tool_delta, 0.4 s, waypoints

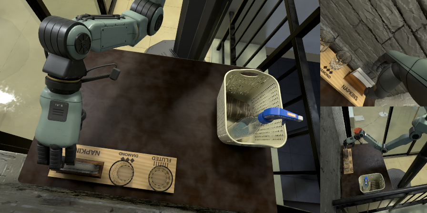R -199 476 77, -24 96 -17, -3 -18 -98, 69, tips 20 12 149, 28 100 150, 5 101 150, -16 101 146. Base. Camera 1401, 6 93 36, 100 -6 0

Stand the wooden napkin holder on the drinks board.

R506456446485498500532t500482500i500518500m500517500r500518500 B500500500
